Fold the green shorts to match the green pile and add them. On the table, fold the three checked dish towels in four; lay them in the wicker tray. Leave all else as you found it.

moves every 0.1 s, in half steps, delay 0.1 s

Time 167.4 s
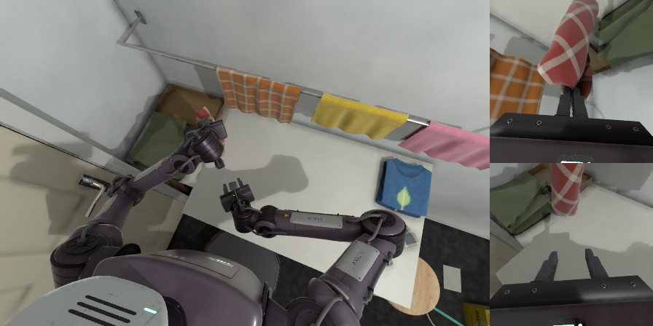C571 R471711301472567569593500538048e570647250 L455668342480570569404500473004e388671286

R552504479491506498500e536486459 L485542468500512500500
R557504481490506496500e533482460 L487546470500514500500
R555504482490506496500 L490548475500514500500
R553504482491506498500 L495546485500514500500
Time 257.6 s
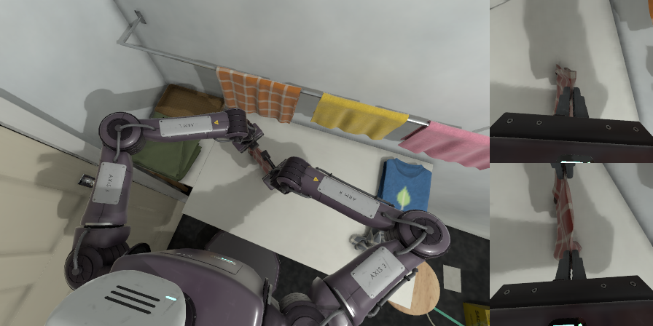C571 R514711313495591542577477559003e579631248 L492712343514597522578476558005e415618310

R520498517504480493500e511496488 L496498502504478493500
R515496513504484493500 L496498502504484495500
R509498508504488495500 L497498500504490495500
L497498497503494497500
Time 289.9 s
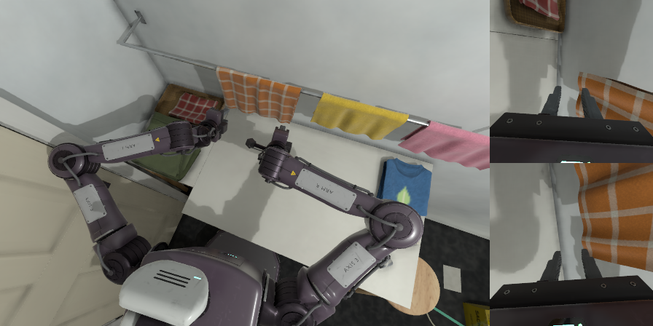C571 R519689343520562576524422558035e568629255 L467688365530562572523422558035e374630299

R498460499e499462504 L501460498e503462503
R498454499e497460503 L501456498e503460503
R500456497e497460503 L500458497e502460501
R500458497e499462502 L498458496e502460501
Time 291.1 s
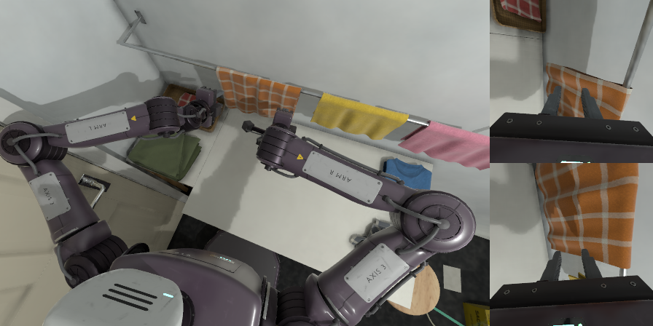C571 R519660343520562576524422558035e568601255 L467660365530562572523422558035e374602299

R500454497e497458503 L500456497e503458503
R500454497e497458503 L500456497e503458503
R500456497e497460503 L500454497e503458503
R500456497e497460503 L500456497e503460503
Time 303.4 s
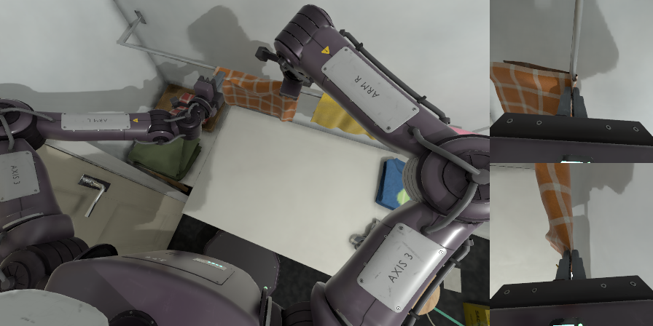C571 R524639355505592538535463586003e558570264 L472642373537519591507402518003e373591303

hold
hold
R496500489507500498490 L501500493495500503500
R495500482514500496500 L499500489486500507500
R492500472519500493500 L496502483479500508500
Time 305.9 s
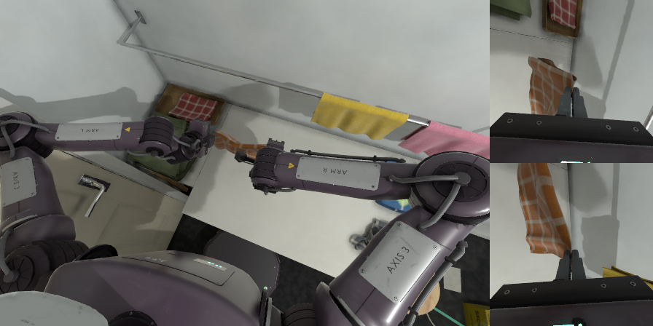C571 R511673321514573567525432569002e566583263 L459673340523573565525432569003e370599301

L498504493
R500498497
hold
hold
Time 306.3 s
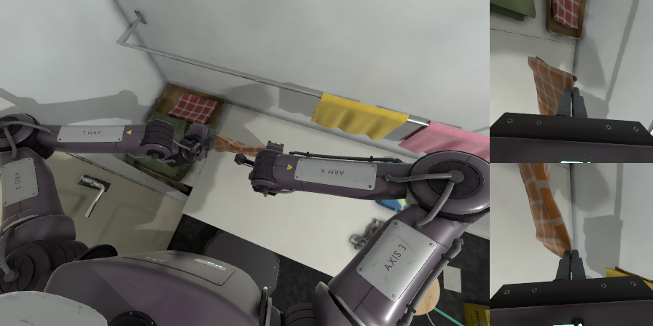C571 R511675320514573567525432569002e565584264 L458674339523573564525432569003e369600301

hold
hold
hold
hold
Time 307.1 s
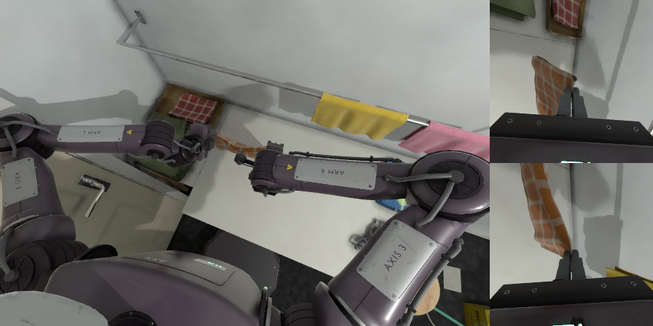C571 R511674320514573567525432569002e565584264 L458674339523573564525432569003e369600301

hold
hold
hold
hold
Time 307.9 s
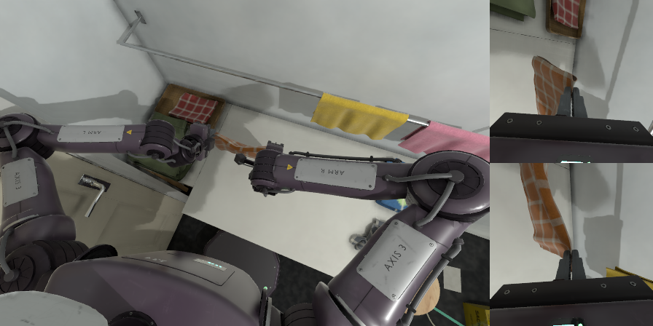C571 R511674320514573567525432569002e565584264 L458674339523573564525432569003e369600301

hold
hold
hold
hold
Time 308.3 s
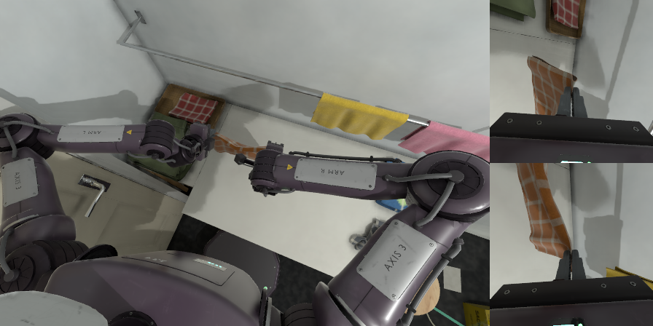C571 R511674320514573567525432569002e565584264 L458674339523573564525432569003e369600301

hold
hold
hold
hold
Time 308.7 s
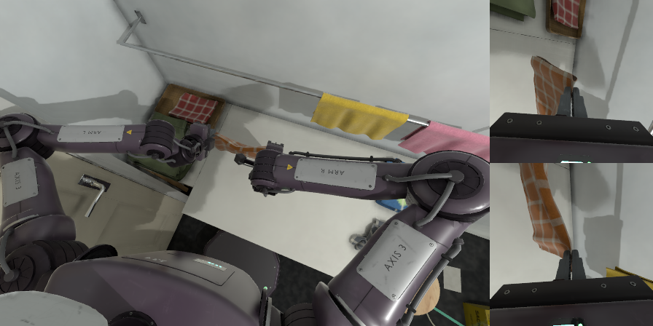C571 R511674320514573567525432569002e565584264 L458674339523573564525432569003e369600301

hold
hold
hold
hold
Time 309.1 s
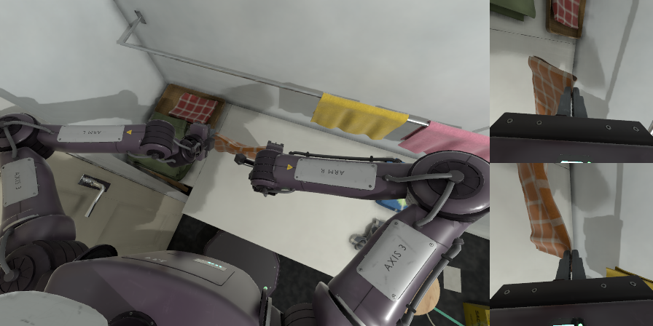C571 R511674320514573567525432569002e565584264 L458674339523573564525432569003e369600301

hold
hold
hold
hold
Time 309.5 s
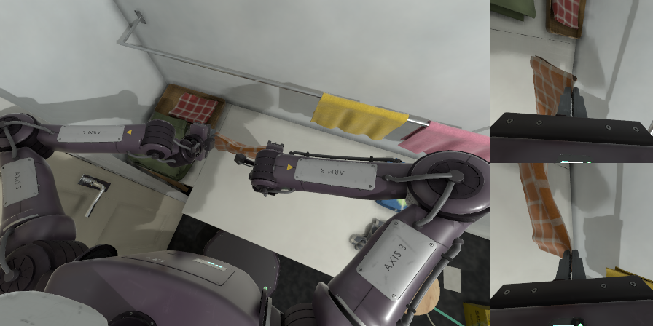C571 R511674320514573567525432569002e565584264 L458674339523573564525432569003e369600301

hold
hold
hold
hold
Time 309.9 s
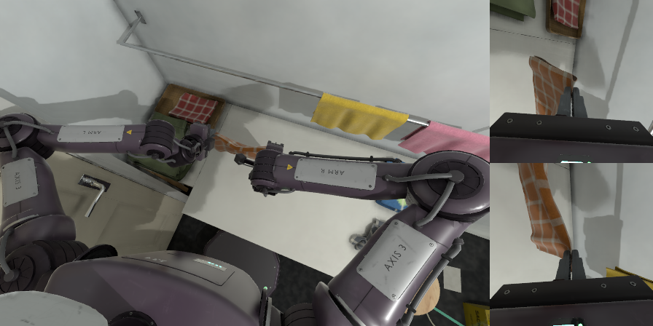C571 R511674320514573567525432569002e565584264 L458674339523573564525432569003e369600301

hold
hold
hold
hold
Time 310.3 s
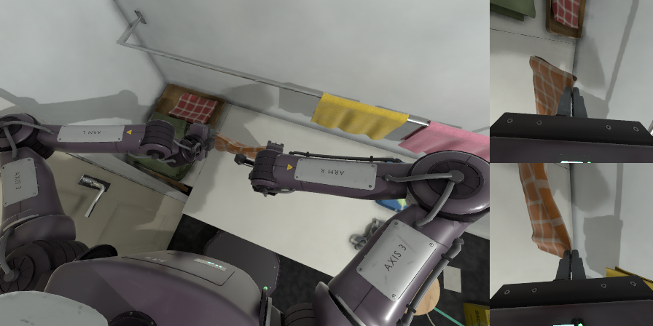C571 R511674320514573567525432569002e565584264 L458674339523573564525432569003e369600301

hold
R507504525499496502500 L505504512498496499500
R516510554497492500500 L512510526497492500500
R523518571496488502500e516502485 L517518536496488502500
R525526578496484502500e509506492 L517524539496486502500
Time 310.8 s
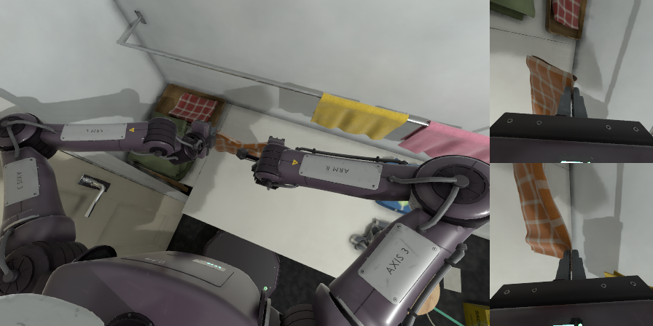C571 R512676326512573567523433570002e567585262 L459675342521574564523433570003e372601303

R525530572496484502500e504510498 L514530533494484500500
R521532558496484502500e507526498 L509534524494484500500
R516534546497484500500e508542499 L505536515496486502500
R511538533496484502500e502536504 L502538510496486502500
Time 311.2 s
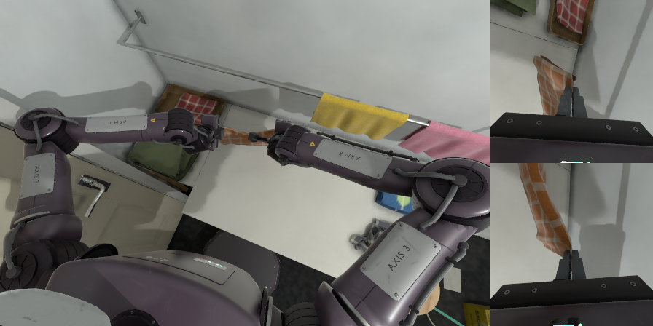C571 R517683343504576565515436575002e569587261 L463683350513577563515436575003e381604306

R509540524496484502500 L502540507497486500500
R505544515496486502500e495530509 L500544503497486500500
R500548503494490500500e497544503 L498548496494488500500
R499552489494492500500e497540503 L499552486494492500500
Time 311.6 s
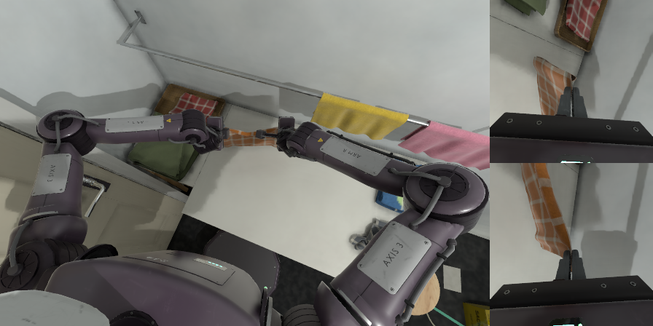C571 R520692349496578562507438579002e569594262 L463692352505579561507438578003e388609308

R500554473494496500500 L497552473494496500500
R496548462 L496548462494500500500
R495540445497500500500e512534484 L496540446e505518497
R496530438496500499500e520532475 L497530436497500500500e505518497
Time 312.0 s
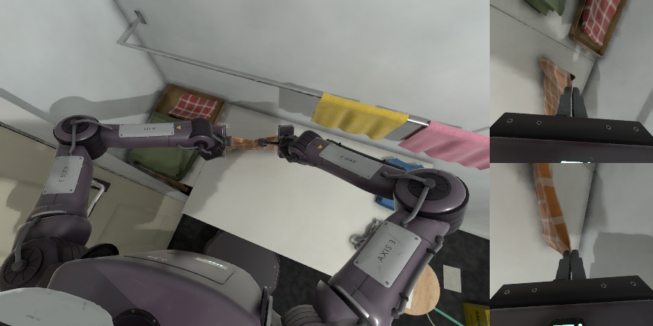C571 R519704344493581559505442581002e569602261 L463704348503582558504442581003e390616307

R497530436494500500500e514524481 L497530436496500499500e505520494
R496536441e509518487 L496536441494500500500
R496540446497500500500e505524488 L495540445
R497544449494500500500e509536481 L495542448496500499500
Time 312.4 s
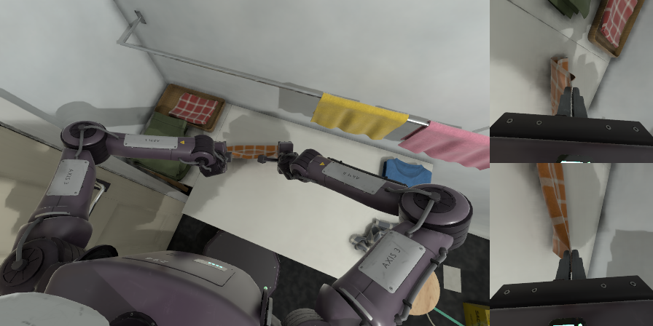C571 R519712331493582556505444583002e573607256 L462712334503583555504445583003e391620306

R498544448494498500500 L497544449494500500500
R498544448496498499500 L497544449494500500500
R497544449496500499500 L497544449
R497546449496500502500e503538479 L497544449496500499500
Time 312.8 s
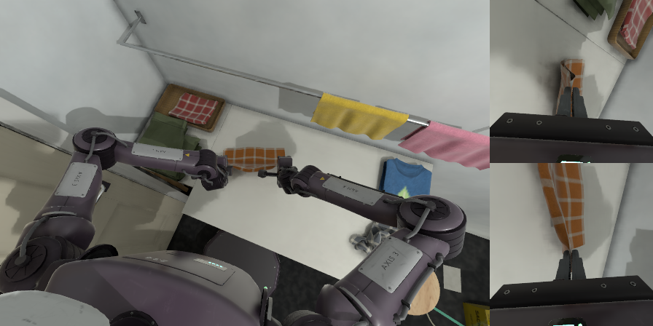C571 R518722320493585553504447585002e575613252 L462722323503585552505448585003e393626304

R495546451496500502500e504538477 L495546451494500500500
R497546449494500500500 L497546449494500500500
R495544451 L497546449494500500500
R497544449496500499500e500534479 L495544451494500500500e518520492
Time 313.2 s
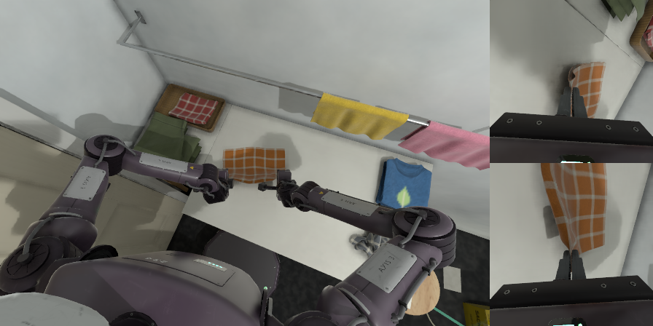C571 R517732309492586550505450587002e575620248 L461732312502587549505451587003e395632302

R496542446493500499500e500534476 L495542448494500500500
R498540448492500501500e496524486 L498538448493500499500
R497530458494500500500e495514496 L498530456493500499500
R497520470497500500500 L498520469
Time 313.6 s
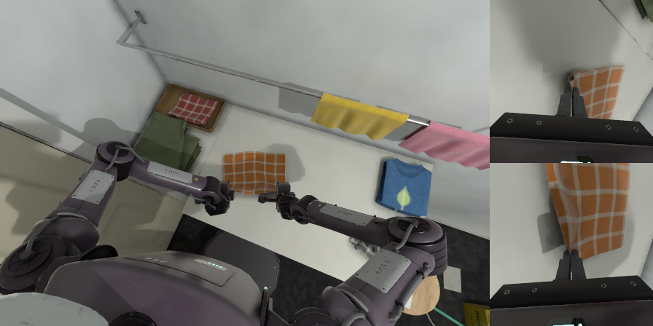C571 R517742298493589546505455589002e575627244 L460742301502589545505455589003e398637300

R496510483497500500500 L496510486
hold
hold
hold
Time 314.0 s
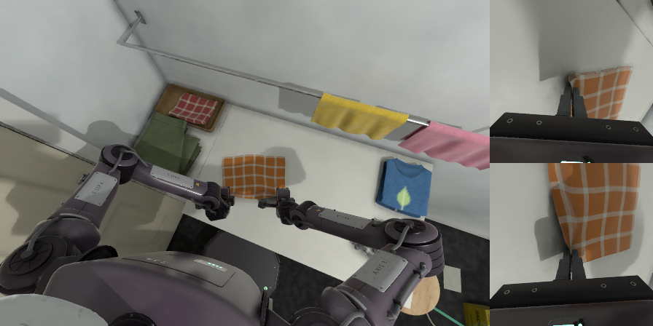C571 R517745294492590544505456590002e575628244 L460745297502590544505456590003e399639299

hold
hold
hold
R497498500 L497500500
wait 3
R498500499500500500514 L498500499500500500506
R498500499500500500506
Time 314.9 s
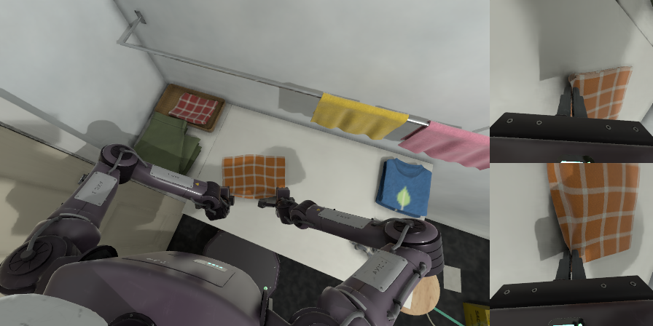C571 R516745294492590544505456590002e575628244 L460745298502590544505456590003e399638299

L500500497
R500498497
hold
R498498499
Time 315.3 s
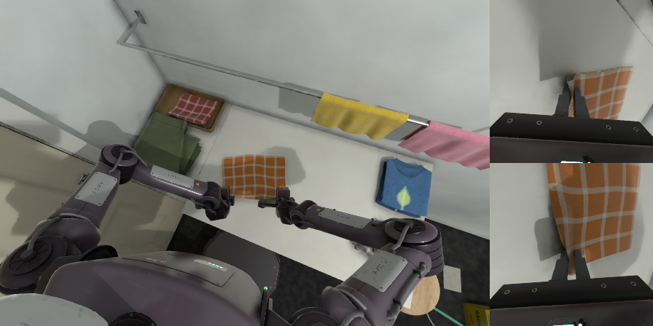C571 R517745294492590544505456590007e575628244 L460745297502590544505456590007e399639299

R497498497500500500514 L498498499500500500514
R498498496 L498498496
R500498494500500500527 L497498495500500500513
R500498494 L498498493
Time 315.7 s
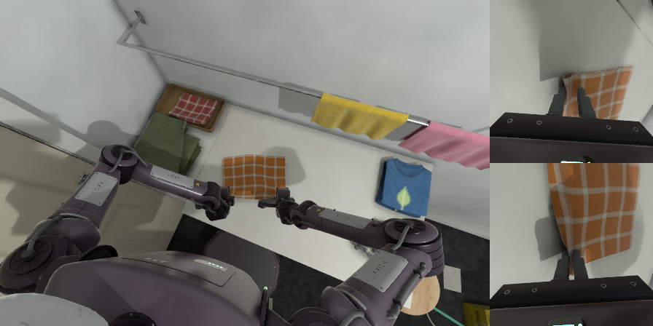C571 R517745294492590544505457590011e575628244 L460745297502590544505456590028e399639299

R498488493500500500522 L498488493500500500507
R498468493 L499468492
R498452493500500500506 L498454493500500500506
R498446490500502500500 L498446493500502500500
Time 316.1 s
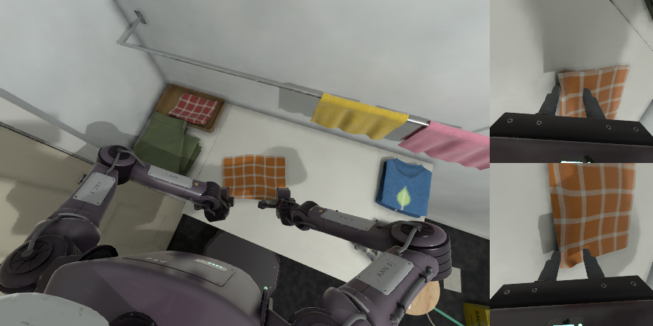C571 R517740293492590544505457590046e577626242 L460740296502590543505457590046e398639298

R495448493500510503500 L498448496499510502500
R494458498499522507500e511486491 L502458501496522507500e497474516
R492464501498530511500e505490497 L506466511494530510500
R489466504497532513500e501500496 L510468519494534510500
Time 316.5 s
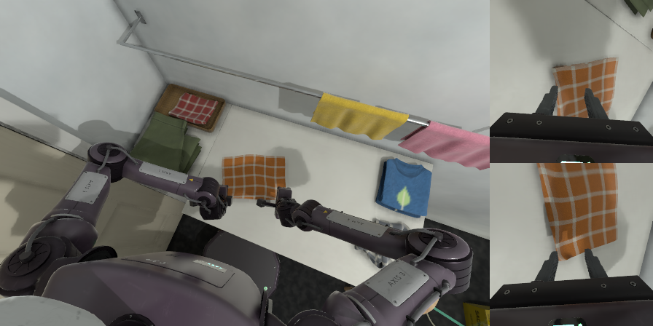C571 R516731292493590544514457589046e580622239 L460731295504591542514458590046e394636299

R485468502497532513503e498504499 L512468526495534509503
R479470503498532511500 L513470530495534509500
R476470506498534511504 L515472534494534510504
R475472507497532513500 L518472540494534510500
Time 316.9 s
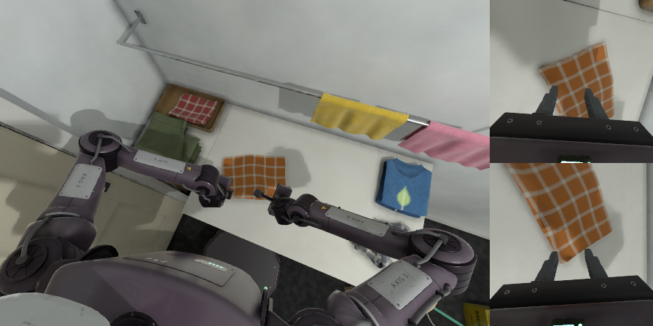C571 R512723293496590544543462582050e581622238 L464723302507593535543465583046e394627304

R475474507497532513500 L520472544493534508503
R474474509496532510500 L520474544493532508500
R472476510496534510503 L519476546494532510500e518464513
R472478510497534513500 L522478545494534510500e524464513
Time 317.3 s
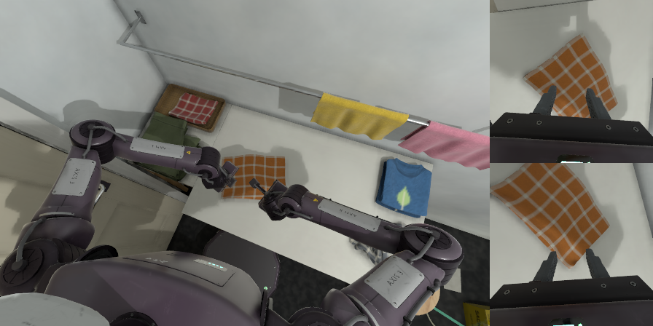C571 R507717295498591542565469569053e578625240 L468718312509596528565473571052e396620307

R472478508497532513500 L520478544495534509500
R473480506498532511500 L520478541495534509500
R475482505498532511500 L520480538495532509503
R476484506498532511500 L518482534493532508500
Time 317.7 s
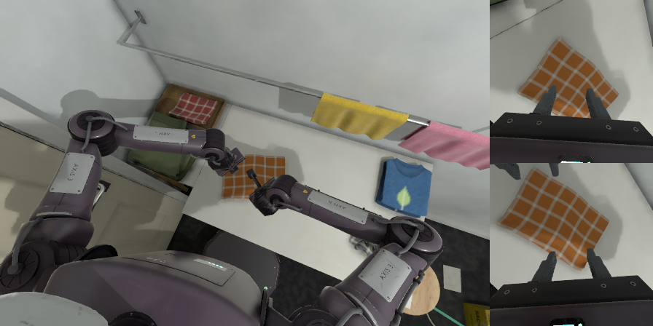C571 R501713297500591540583478551053e574630244 L473713322508597522583482552052e400613309

R478484504498532511500e475516523 L516484530493532508500
R477484502496528510500 L519486527495528509500
R477486502496526510500 L521488524496526507500
R479488500498526509500 L524486521496526507500
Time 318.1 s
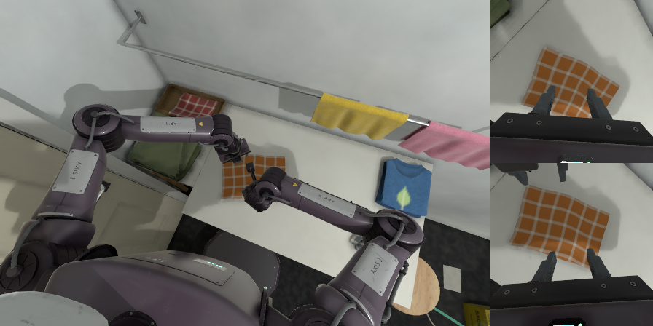C571 R496710299501592538594487531053e569634249 L478710329506599515594489532055e407609310

R480488499498524509500 L524486518496526507500
R479488497498524509500 L528488517495524506500
R477488499498526509500e477504523 L529490515495524506500
R477490499498526509500e481492528 L528490514496526507500
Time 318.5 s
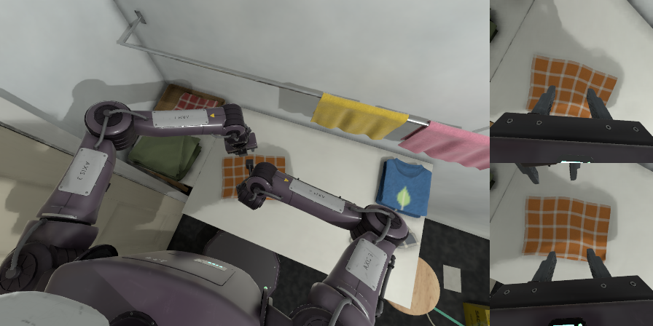C571 R492707299501593536599494512053e563637252 L484708334503599511599495513055e416606310

R482492500499522507500e486486528 L525492511498522506500
R486496498499516507500e489488519 L520494507499516504500
R491496498499508504500e494492510 L510496504499510502500
Re498494506
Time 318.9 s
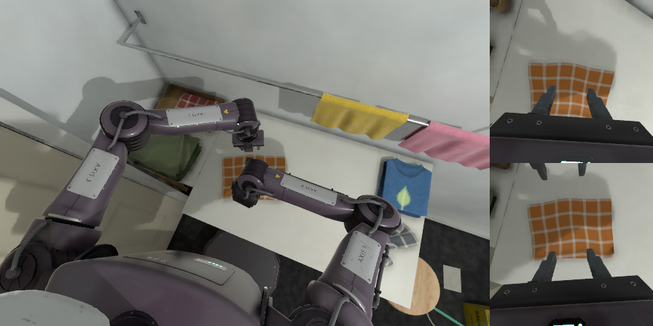C571 R489706299501594535600500497053e560635257 L489707336500600508600500498055e425605308

R497498497500500500500
hold
hold
R500502497 L500502497
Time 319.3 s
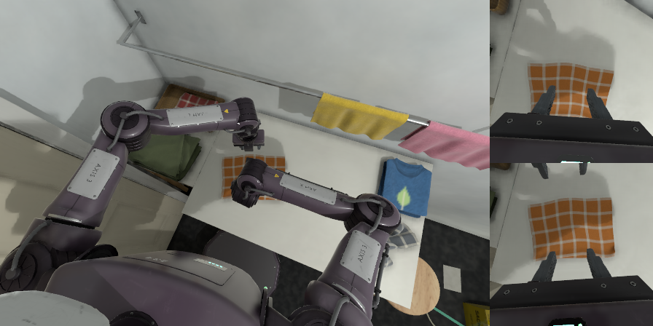C571 R488706299501594535600500497053e560634258 L489707336501600508600499497055e426605308

R500512497e497514500 L500512497e511512496
R497526497e497530503 L497526497e510528498
R497540497e499542502 L498538499e507542498
R498548499e500546497 L498548499500500500500e508552497
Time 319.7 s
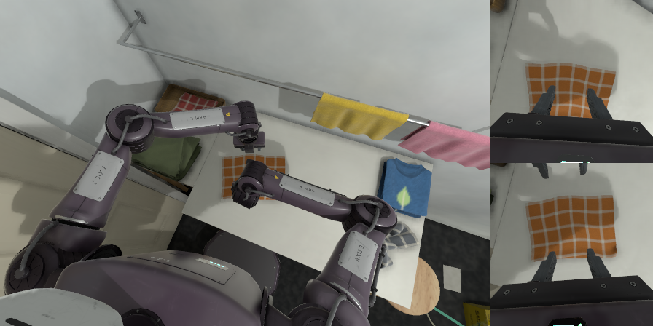C571 R488711299501594535600500497053e560638258 L490711336500600508600500497055e426608308

R498554499e501546496 L498554499e508554497
R498546499e498544499 L497546497e505548497
R500540497e500542500 L497540497e504544498
R498540499e499542502 L497540497e504546498
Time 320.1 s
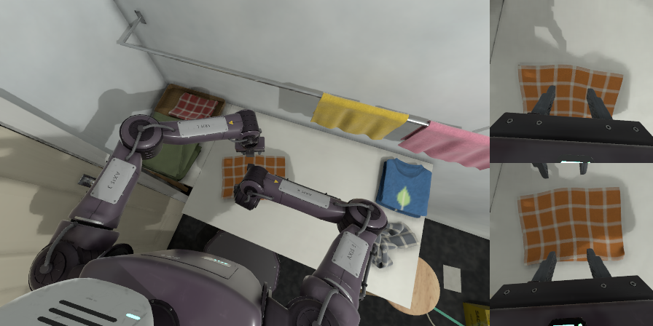C571 R488722299501594535600500497053e560648257 L490722336500600508600500497055e427619308

R498540499e499542502 L498542499e504546498
R498540499e499542502 L498540499e504546498
R498540499e499542502 L498540499e504546498
R498536499e497542503 L497536497e503542500
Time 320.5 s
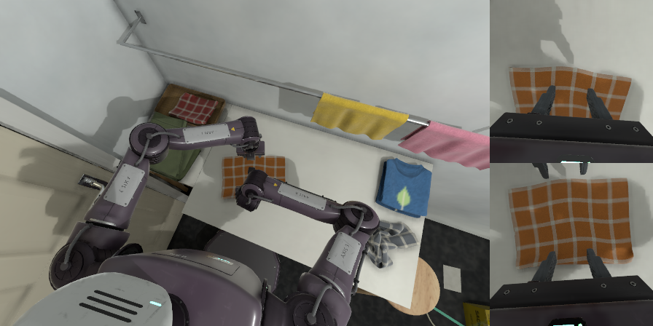C571 R488731299501594535600500497053e560658257 L490732336500600508600500497055e427628308

R497524497e497534503 L497524497e503532500
R497510497 L498508499e503520500
Le504506498
hold
